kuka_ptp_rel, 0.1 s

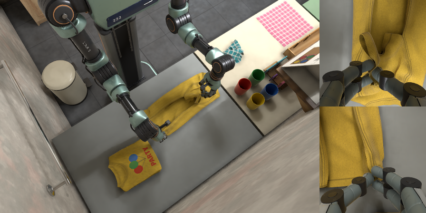R joints 14 -6 81 11 -95 3, 497 -124 61, 0 30 -95, 100 0 0, 0, tips 0 -7 147, 12 6 148, -12 6 147. L joints 6 -3 98 10 -103 6, 453 170 92, 2 -22 -98, -100 -7 0, 0, tips 0 7 146, 12 -6 147, -12 -6 147. Torso joints 818. Base. Camera 704 -281 1197, -27 19 -94, 56 83 1

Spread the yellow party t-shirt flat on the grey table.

R: PTP_REL {A1 -0.60, A2 0.24, A3 0.34, A4 0.73, A5 0.23, A6 -0.09}
R: GRIP(0.1)
L: PTP_REL {A1 -1.68, A2 0.09, A3 1.12, A4 0.45, A5 0.93, A6 1.32}
